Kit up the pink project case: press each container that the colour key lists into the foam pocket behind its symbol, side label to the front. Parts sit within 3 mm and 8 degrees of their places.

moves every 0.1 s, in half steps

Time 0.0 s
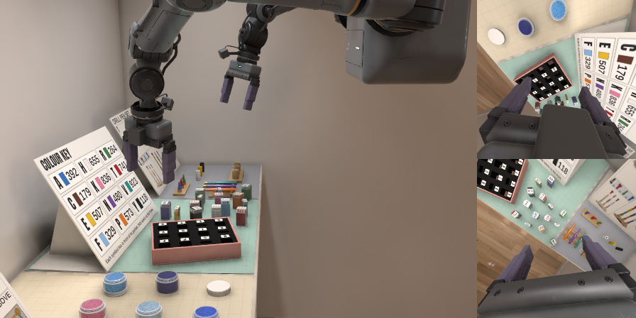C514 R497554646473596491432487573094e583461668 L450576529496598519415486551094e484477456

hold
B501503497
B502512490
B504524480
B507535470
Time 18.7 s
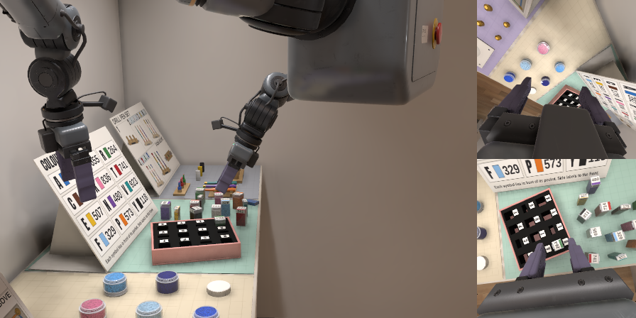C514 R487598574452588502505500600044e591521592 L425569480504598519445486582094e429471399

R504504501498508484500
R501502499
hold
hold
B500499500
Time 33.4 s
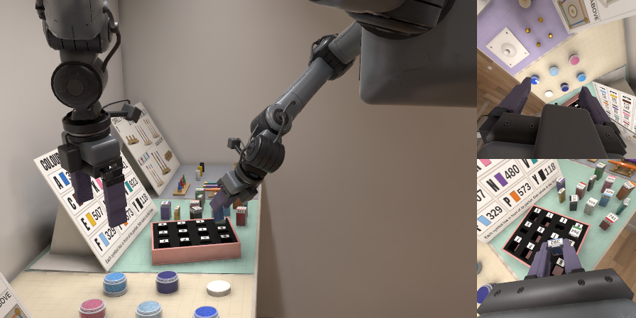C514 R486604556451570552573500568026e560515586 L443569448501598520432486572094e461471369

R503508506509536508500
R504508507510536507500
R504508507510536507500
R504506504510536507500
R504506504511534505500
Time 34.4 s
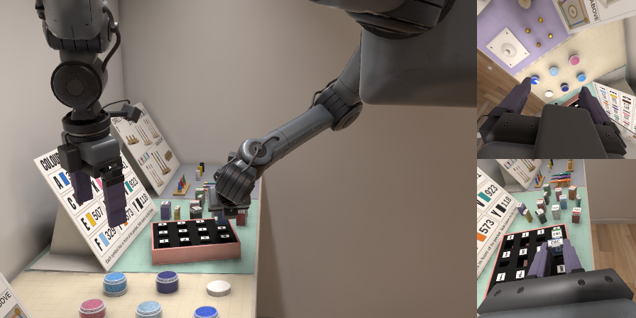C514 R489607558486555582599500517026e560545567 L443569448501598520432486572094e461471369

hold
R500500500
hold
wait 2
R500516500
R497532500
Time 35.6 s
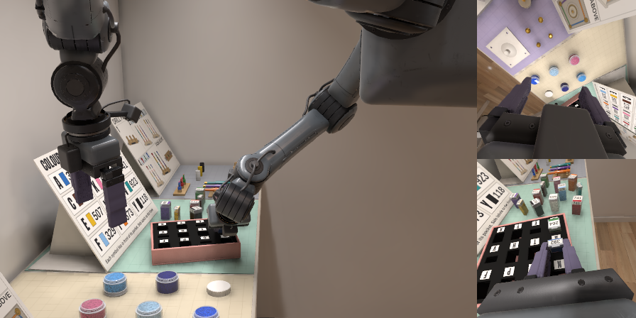C514 R489618558485555582598500517026e557546565 L443569448501598520432486572094e461471369

hold
hold
hold
R500498500501502501510
R500498500501502501508
R500500500500500500500
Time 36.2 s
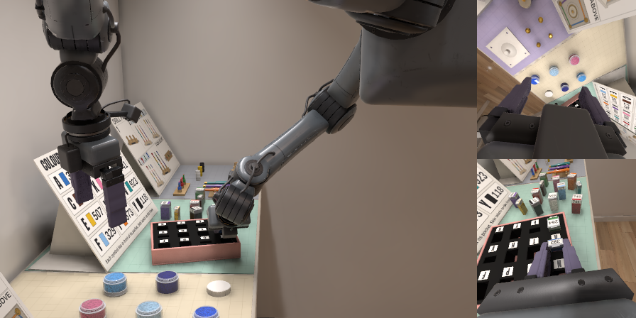C514 R489619558486555582599501516026e556546564 L443569448501598520432486572094e461471369

hold
hold
hold
hold
hold
R499494507
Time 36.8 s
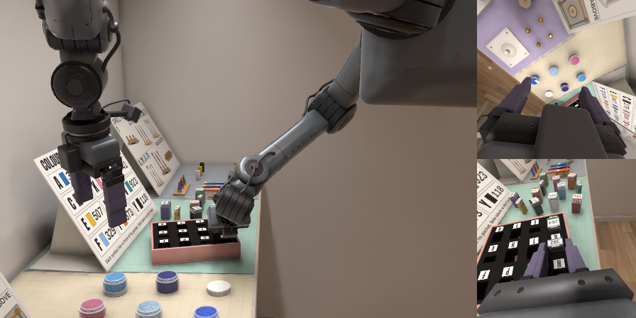C514 R489619558486555582599501517034e556546564 L443569448501598520432486572094e461471369

R497486514
R495484517499500499500
R496488516
R497492509
hold
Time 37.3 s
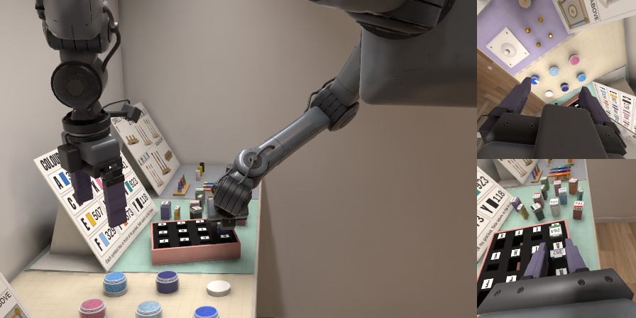C514 R488615562486556582599500517034e558545566 L443569448501598520432486572094e461471369

R500500500
R500500500500500500484
hold
R500500500
hold
hold
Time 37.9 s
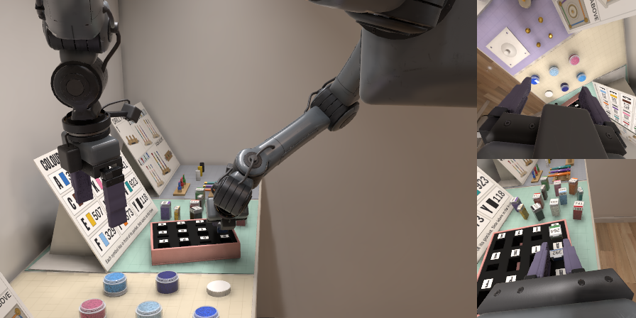C514 R488616562486556582599500517027e558545566 L443569448501598520432486572094e461471369

hold
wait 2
R500512500
R500520500
R500516500
hold
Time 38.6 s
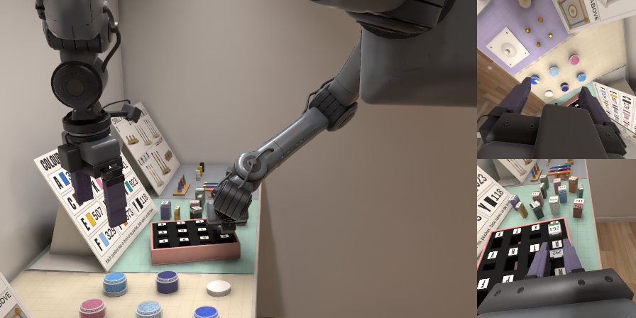C514 R488618562486556582599500517027e557545566 L443569448501598520432486572094e461471369

hold
R501504499500500500510
R501502499500500500508
hold
hold
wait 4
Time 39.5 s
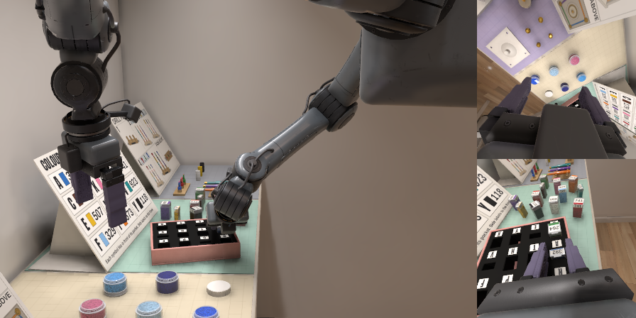C514 R488618562486556582599500517035e557545566 L443569448501598520432486572094e461471369

R499484504
R499468516
R498460542497502500500
R497462572497504500500
R494476592499506499500
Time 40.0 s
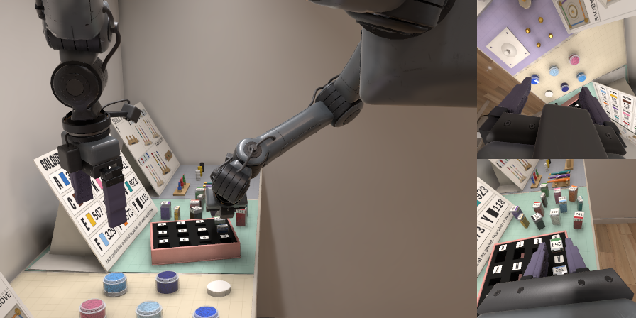C514 R487611568487557581599501515035e562542571 L443569448501598520432486572094e461471369

R494492598499506499503
R493498599
R493498599499504501500
R494500601497504500500
R493502599497504500500
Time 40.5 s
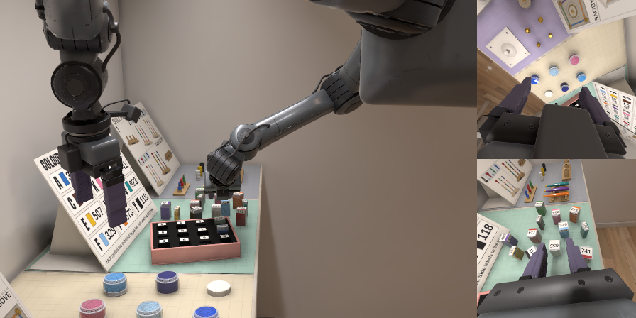C514 R485609599492558581599500510038e566536577 L443569448501598520432486572094e461471369

R493500599499504501500
R494502598497504500500
R496510599499504499500
R494518595499504499500
R494520575499504501500
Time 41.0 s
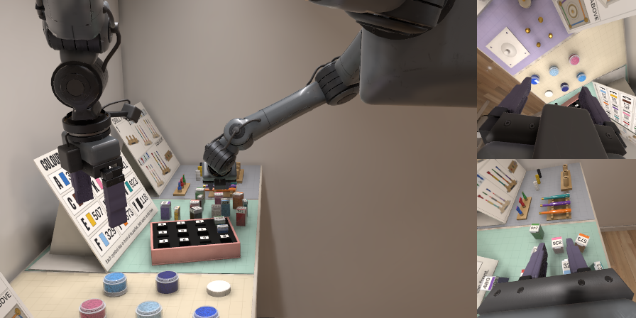C514 R484611626496560580600499506038e562531579 L443569448501598520432486572094e461471369

R497516550499502501500
R498510523
hold
hold
hold
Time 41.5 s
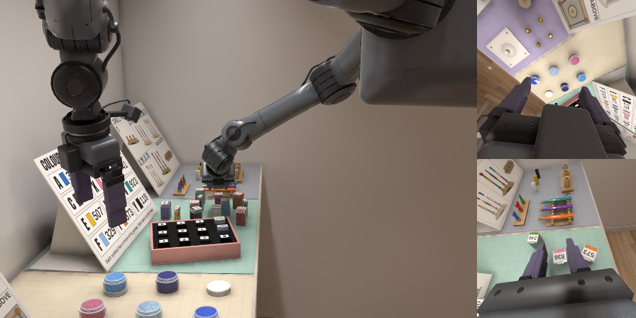C514 R483614633496560580600500505038e559531578 L443569448501598520432486572094e461471369

R501516501
R500530500500502500500
R500528497
R499518499500500500484
R501510501
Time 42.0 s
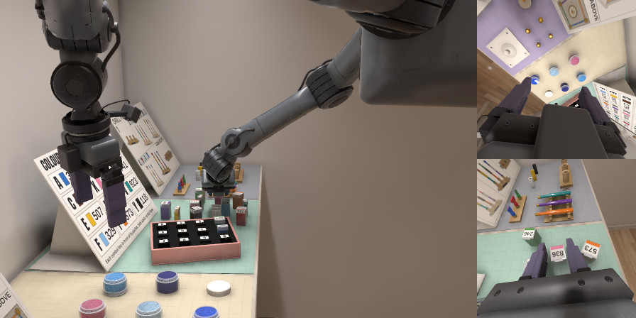C514 R483619633497560580600500504038e556533576 L443569448501598520432486572094e461471369

hold
R499502499
hold
hold
R500502500500500500491
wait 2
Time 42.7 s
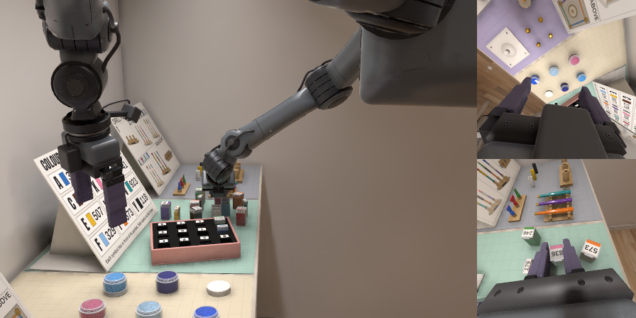C514 R483620633497560580600500504026e556533576 L443569448501598520432486572094e461471369

R500482500
R499458496
R490436485500498500500
R480426464500496500500
R468436441500496500500
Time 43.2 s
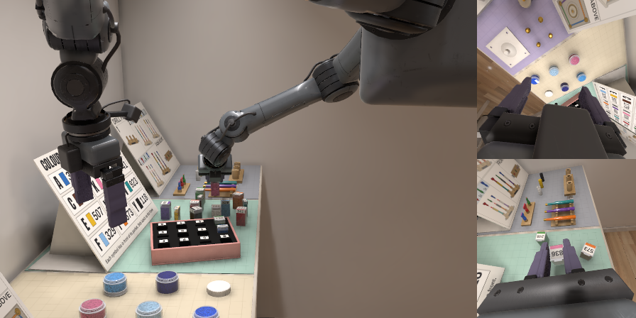C514 R480605627495560580600500507026e561529580 L443569448501598520432486572094e461471369

R458456426
R453478419500498500500
R453494419500496500500
R456500419500496500500
R455500420500496500500
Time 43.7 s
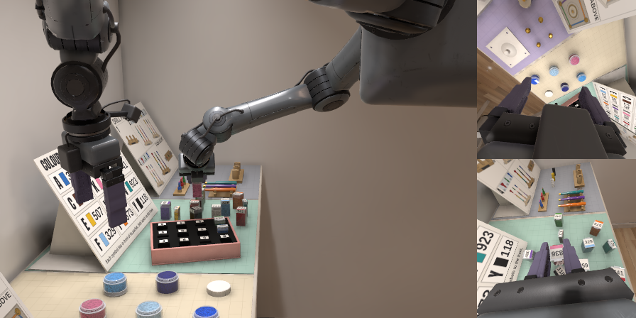C514 R469601607492560579600500509026e554534574 L443569448501598520432486572094e461471369

R453500419500496500500
R456500419500496500500
R456502419500496500500
R455502420500496500500
R455508420500496500500
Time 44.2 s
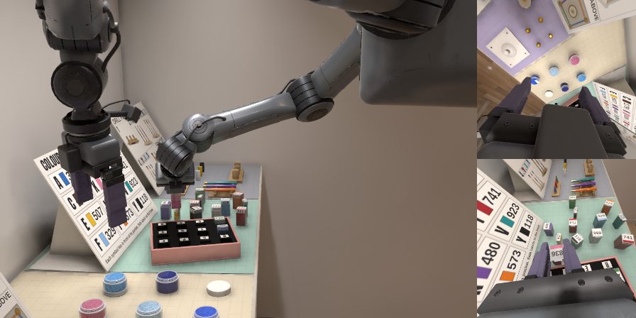C514 R455601582489560579599500514026e542539564 L443569448501598520432486572094e461471369

R458516423500496500500
R465518438500496500500
R477516458500496500500
R488508480
hold
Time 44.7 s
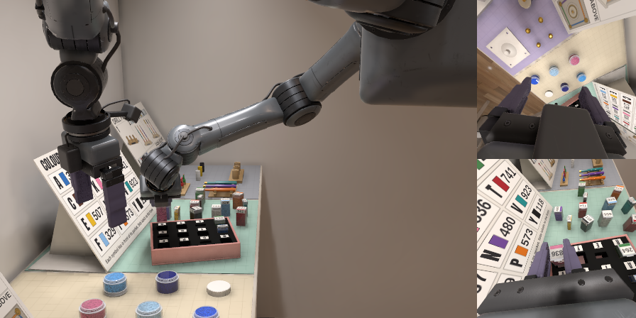C514 R448605570487560579599500517026e533540555 L443569448501598520432486572094e461471369

R500500500
hold
R501504499
R501516499
R501528499
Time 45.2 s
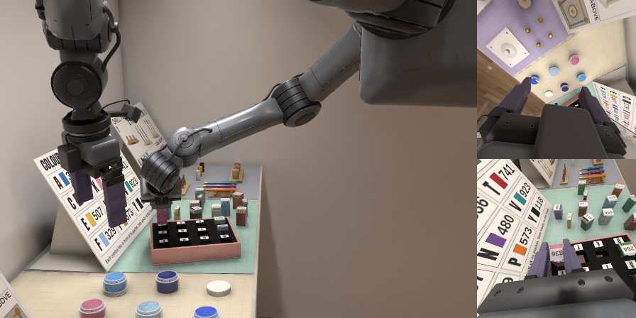C514 R448606570487560579599500517026e533540554 L443569448501598520432486572094e461471369

R500530500
R500530500
R500532500
R501536499
R500532500
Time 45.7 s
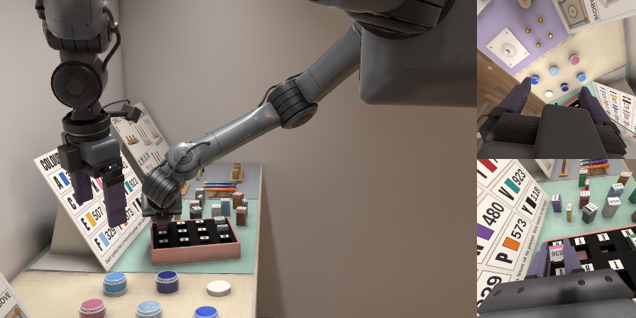C514 R448617570486560579599500517026e530540551 L443569448501598520432486572094e461471369

R500526500
R500514500
hold
hold
R501504499500500500510
R501502499500500500508
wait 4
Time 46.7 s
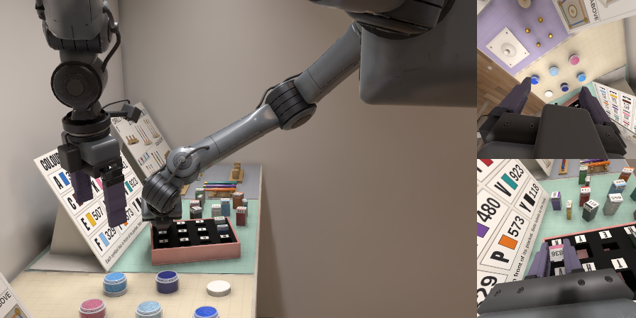C514 R448618570487560579599500516027e529541549 L443569448501598520432486572094e461471369

hold
hold
hold
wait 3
R500500503
hold
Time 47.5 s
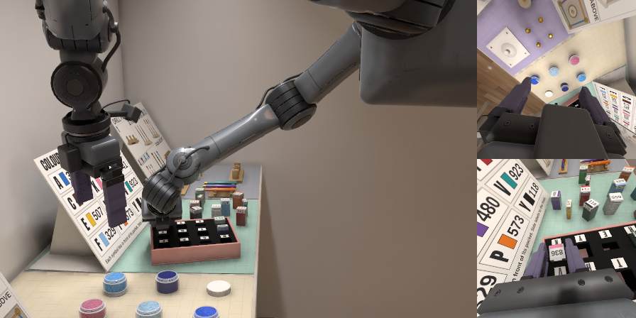C514 R448619570487560579599500516035e529541549 L443569448501598520432486572094e461471369

hold
hold
R501484504500502500500
R503468511500506500497
R508464535500512500500
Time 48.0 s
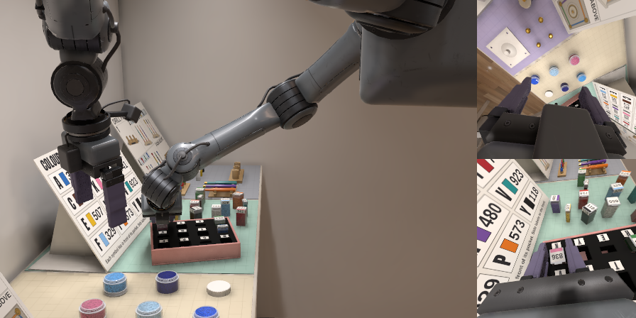C514 R449615571488560579599500514035e530540551 L443569448501598520432486572094e461471369

R512468562500516500500
R515480579500520500500
R515494585500520500500
R515506585500520500493
R515512582500520500500
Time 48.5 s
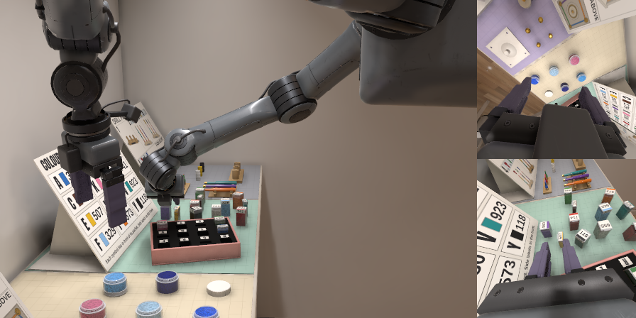C514 R453611592503560580600500496025e530537554 L443569448501598520432486572094e461471369

R512514565500516500500
R509514545500512500500
R506510523500508500500
R500502506
hold
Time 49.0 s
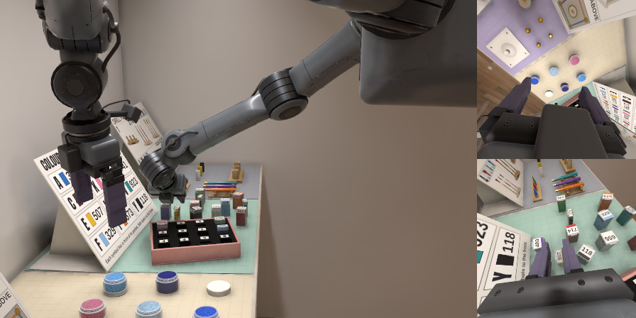C514 R455614603511560579599500486025e525535550 L443569448501598520432486572094e461471369

hold
R500514500500498500500
R500528500
R500528497
R499520499501498501485
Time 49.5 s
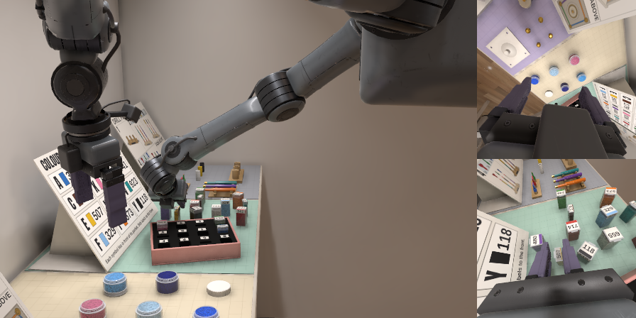C514 R455618603511560579599500487025e522536546 L443569448501598520432486572094e461471369

R500510500
R500504500500500500500
R500502500
hold
hold
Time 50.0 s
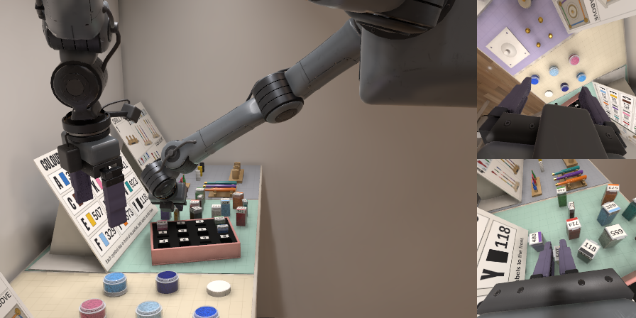C514 R455620603510560579599500487015e522536544 L443569448501598520432486572094e461471369

hold
R500500500500500500492
hold
hold
R499482499500496500500
R500460497500488500500
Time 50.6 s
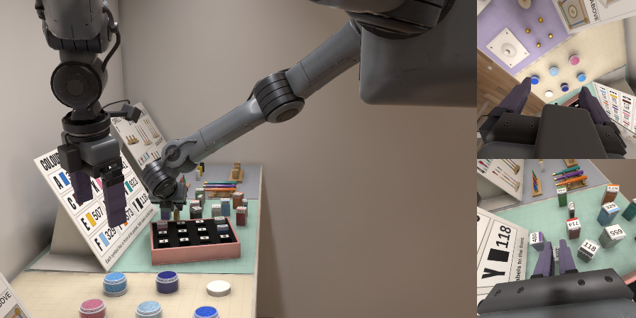C514 R454618602509560579599500489014e523536547 L443569448501598520432486572094e461471369

R504442499500478500500
R506432491500470500500
R508440486500466500500
R508456483500464500500
R510476481500464500500
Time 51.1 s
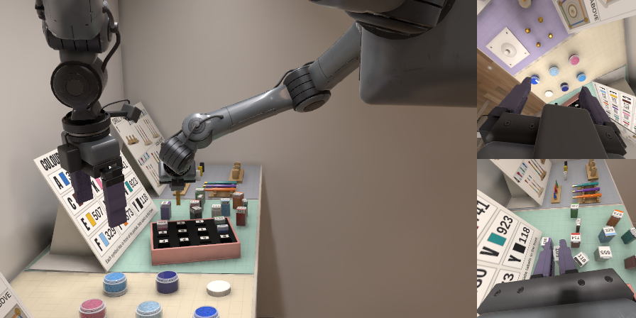C514 R456604600489560579599501513014e543533569 L443569448501598520432486572094e461471369

R508492480500464500500
R508498480500462500500
R508500480500462500500
R511500480499462499500
R511502477499464499500
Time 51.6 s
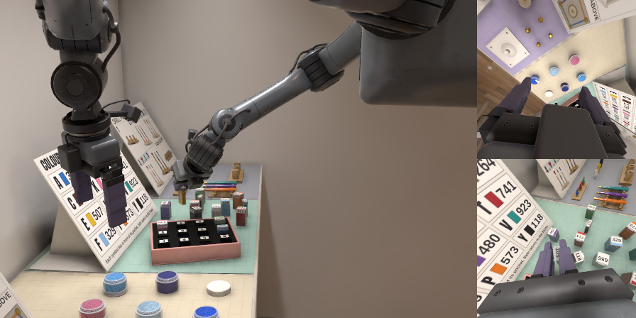C514 R458602593459560569586500551014e552521581 L443569448501598520432486572094e461471369

R511502477500464500500
R511500477500462500500
R511498477500462500500
R511500477500462500500
R510500476500462500500
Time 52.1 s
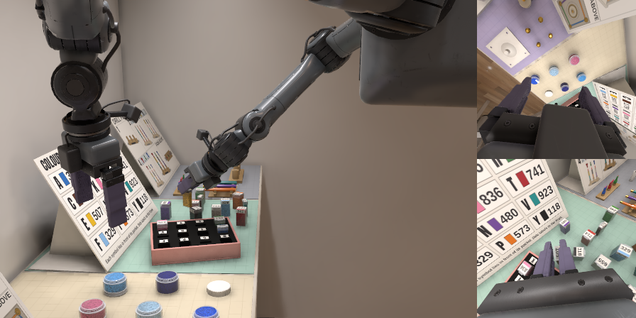C514 R462602587438560550563500578014e558510588 L443569448501598520432486572094e461471369

R510500476499464501500e521476512
R512500476499464501500e520480511
R512500476500462500500
R512500476500462500500
R514500474500462500500
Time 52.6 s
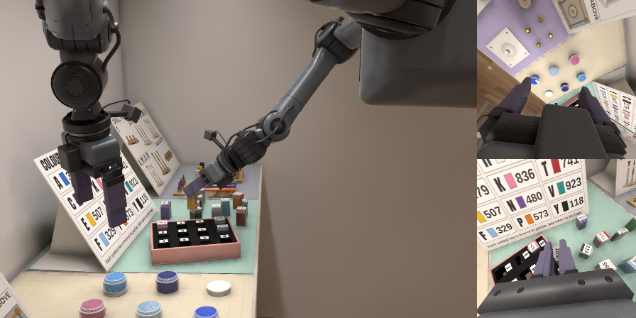C514 R465602580424560525531500595014e565505591 L443569448501598520432486572094e461471369

R514500474500464500500
R515500476500464500500
R515504476499462501500
R517512474500462500500e524506501
R515514479500468500500e520510500
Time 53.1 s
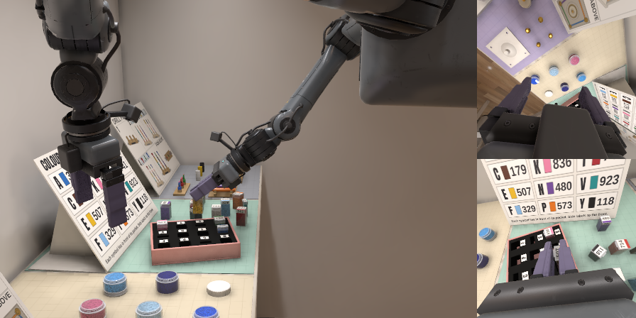C514 R469603573420560496495500600014e571504592 L443569448501598520432486572094e461471369

R510512484500474500500
R503506491500484500500
hold
R501502499
hold
hold
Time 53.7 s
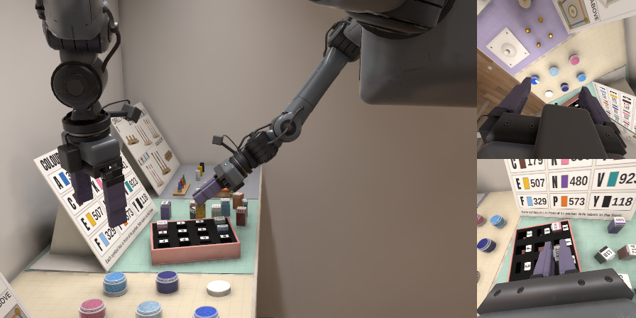C514 R471605570421560486483500599014e572504592 L443569448501598520432486572094e461471369

hold
R500516500
R499530501
R499532499
R500528500
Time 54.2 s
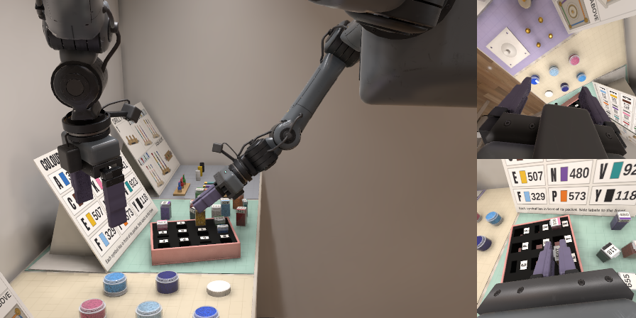C514 R471610570421560486483500599014e569507591 L443569448501598520432486572094e461471369

R500532500
R500536500
R500534500
R500526500
R500514500
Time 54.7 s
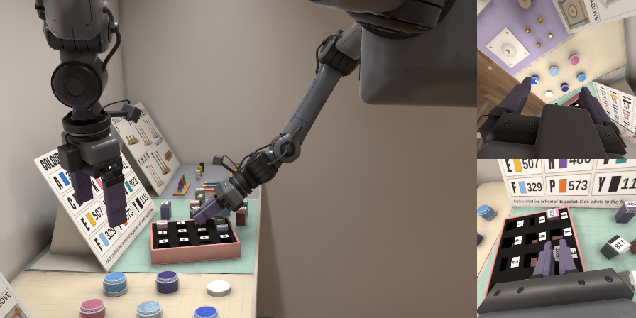C514 R470618571421560486483500599014e566513589 L443569448501598520432486572094e461471369

hold
hold
R503504500501500499510
R501502501501500499508
hold
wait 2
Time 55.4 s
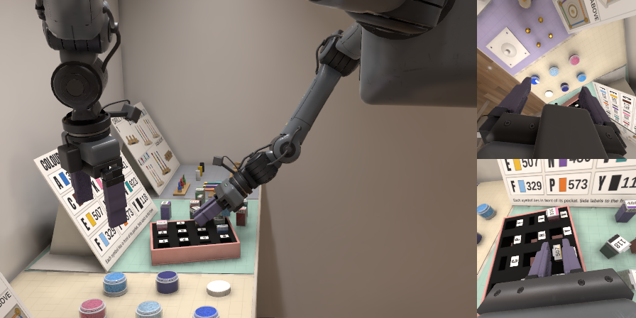C514 R471619571421560487483500599024e566513589 L443569448501598520432486572094e461471369

hold
hold
hold
R500484500
R500470503500502500500
R506464523500506500500
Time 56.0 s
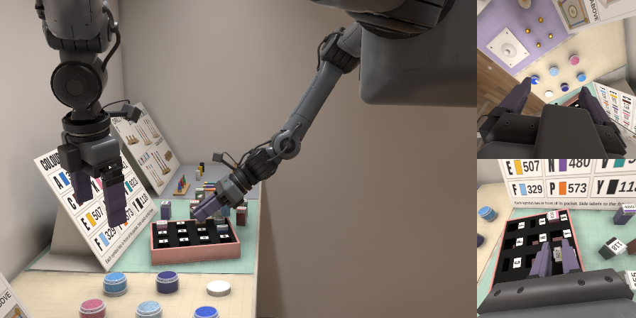C514 R471615571421560487484499599022e567511590 L443569448501598520432486572094e461471369

R512464542500510500517
R521478568499514499500
R524494584499514499500
R528508592500514500500e514494503
R528514589500514500500
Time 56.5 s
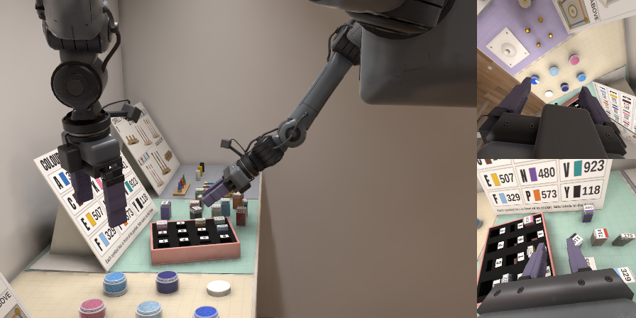C514 R476611590421561497496500600039e575506592 L443569448501598520432486572094e461471369

R521514570500512500500
R515514551500510500500
R506508525
R502502507
hold
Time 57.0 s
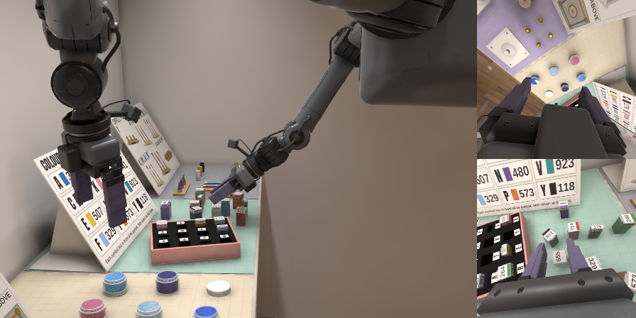C514 R480614602421561502503500600039e575508592 L443569448501598520432486572094e461471369

hold
hold
R500516500
R500528500
R500528497
R499518499500500500484
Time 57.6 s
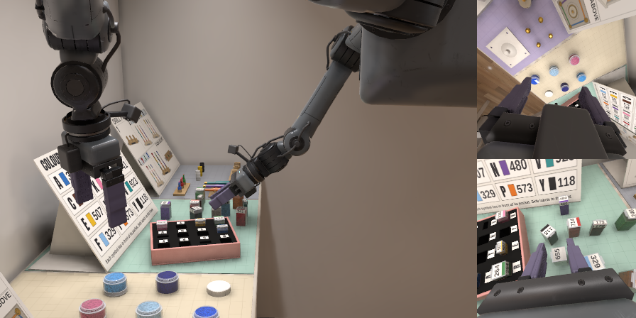C514 R480618602421561502502500600039e573511590 L443569448501598520432486572094e461471369

R500510500
R499504501
hold
hold
hold
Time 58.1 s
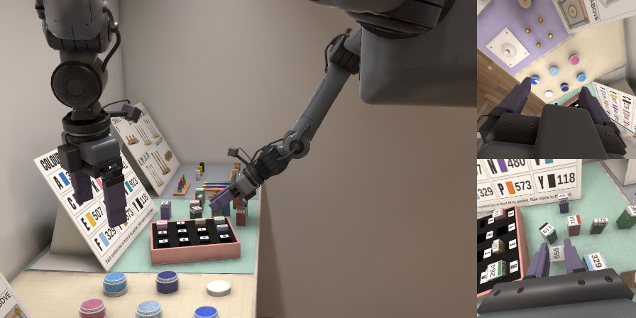C514 R480620602421561502503500600029e572512590 L443569448501598520432486572094e461471369

hold
hold
R500480497500500500490
R497458489500498500500
R487438468500494500500
R477428444500492500500
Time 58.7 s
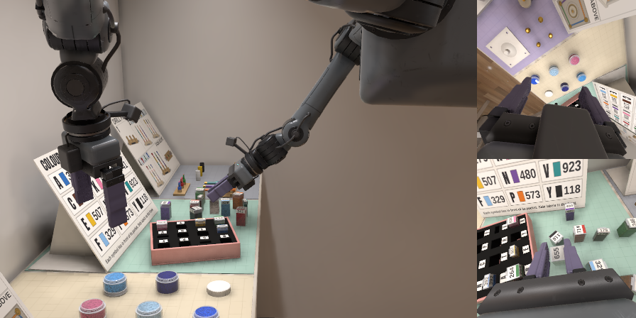C514 R478609597421561500500500600029e576506592 L443569448501598520432486572094e461471369

R469438428500492500500
R468458421500490500500e493480504
R468480421500490500500
R466494423500492500500
R468500421500492500500
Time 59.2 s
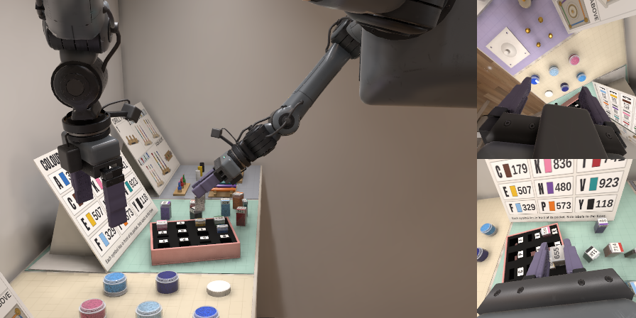C514 R470602577421561494492500600029e574502593 L443569448501598520432486572094e461471369

R468502421500490500500
R469508420500490500500
R471514424500492500500
R475514440499494501500e459516488
R484512459499494501500
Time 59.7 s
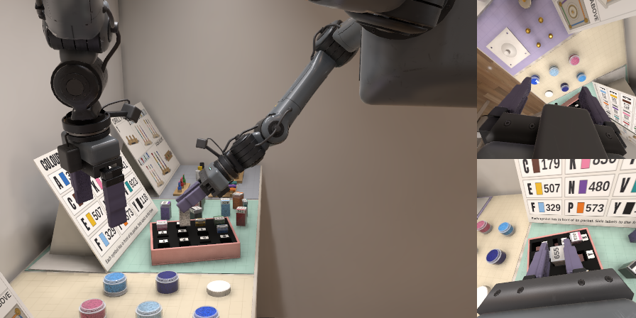C514 R461604555421561487484500599029e563507590 L443569448501598520432486572094e461471369

R491506480500496500500
R500504494
hold
hold
R500514500
R499530501
